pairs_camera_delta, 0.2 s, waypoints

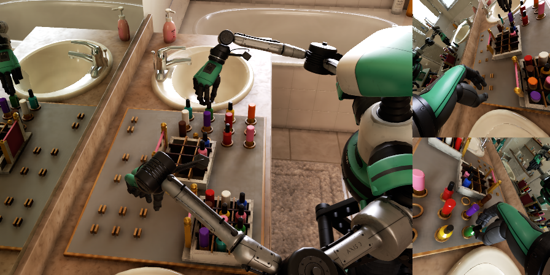R 10 -127 1534, -3 79 61, -60 48 -64, 15, tips 15 32 124, 24 61 126, 6 61 125, -10 40 66, -22 39 59. L -121 149 1026, 0 77 64, 39 59 -71, 14, tips 15 -32 124, 24 -61 125, 6 -61 126, -10 -40 66, -21 -40 59. Base. Camera 972, -1 -77 -64

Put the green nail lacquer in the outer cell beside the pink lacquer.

R: position x=+0 y=+3 z=+2 grip=-9 thumb thumb_x=+0 thumb_y=+3 thumb_z=+0 index index_x=+0 index_y=-6 index_z=+0 middle middle_x=+0 middle_y=-5 middle_z=+0 ring ring_x=+0 ring_y=+0 ring_z=+0 little little_x=+0 little_y=+0 little_z=+0 | L: position x=+0 y=+0 z=+0 grip=-1 thumb thumb_x=+0 thumb_y=+0 thumb_z=+0 index index_x=+0 index_y=+0 index_z=+0 middle middle_x=+0 middle_y=+0 middle_z=+0 ring ring_x=+0 ring_y=+0 ring_z=-1 little little_x=+0 little_y=+0 little_z=-1 | base forward=+0 left=+0 turn_left=+0.0
